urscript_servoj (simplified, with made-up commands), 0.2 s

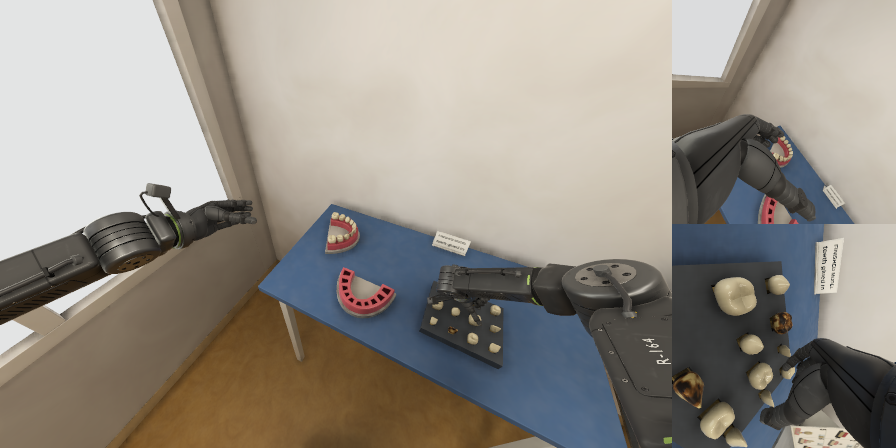R joints 77 35 -130 72 53 -71 68, 502 -395 75, -47 -55 -69, 87 -41 -26, 37, tips 13 5 105, 13 73 106, 5 37 62, -8 34 55, -18 33 50. L joints 41 82 -45 131 50 -29 132, 505 208 430, 37 -89 -26, -85 -44 29, 81, tips 13 10 103, 18 -89 104, 3 -89 105, -11 -90 102, -24 -88 86. Torso joints 912. Base. Camera 138 6 739, 74 4 -67, 6 -100 0
right: servoj([1.3523, 0.6150, -2.2669, 1.2576, 0.9221, -1.2444, 1.1806])
right: rq_move(138)
right: set_thumb([0.013, 0.005, 0.105])
right: set_index([0.013, 0.073, 0.106])
right: set_middle([0.005, 0.037, 0.062])
right: set_ring([-0.008, 0.034, 0.055])
right: set_little([-0.018, 0.033, 0.050])
left: servoj([0.7234, 1.4374, -0.7828, 2.2816, 0.8641, -0.5040, 2.3020])
left: rq_move(0)
left: set_thumb([0.013, 0.010, 0.103])
left: set_index([0.018, -0.089, 0.104])
left: set_middle([0.003, -0.089, 0.105])
left: set_ring([-0.011, -0.090, 0.102])
left: set_little([-0.024, -0.088, 0.086])
set_torso([0.912])
set_base([0.000, 0.000, 0.0000])

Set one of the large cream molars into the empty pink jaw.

right: servoj([1.3503, 0.6147, -2.2671, 1.2554, 0.9204, -1.2418, 1.1815])
right: rq_move(135)
right: set_thumb([0.013, 0.006, 0.105])
right: set_middle([0.005, 0.037, 0.063])
right: set_ring([-0.008, 0.034, 0.056])
right: set_little([-0.018, 0.033, 0.051])
set_base([0.000, 0.000, 0.0001])
